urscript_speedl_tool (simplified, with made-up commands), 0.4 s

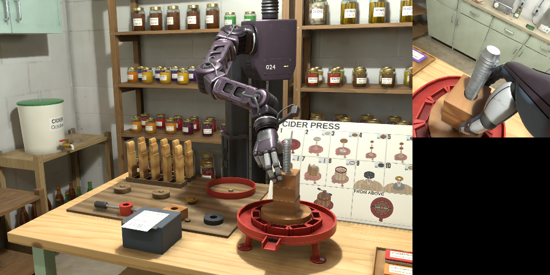R 179 334 1073, 31 94 -12, -38 1 -93, 70, tips 13 -3 104, 20 80 105, 6 80 105, -8 34 51, -18 33 46. Base. Camera 526, 0 22 98, 100 2 0

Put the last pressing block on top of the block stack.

speedl(in_tool([-0.060, -0.002, -0.087, 0.00, 0.00, 0.00]), a=5)
rq_move(45)
set_thumb([0.000, 0.003, -0.001])
set_index([0.000, 0.000, 0.000])
set_middle([0.000, 0.000, 0.000])
set_ring([0.000, 0.001, 0.007])
set_little([0.000, 0.000, 0.000])
set_base([0.000, 0.000, 0.000])
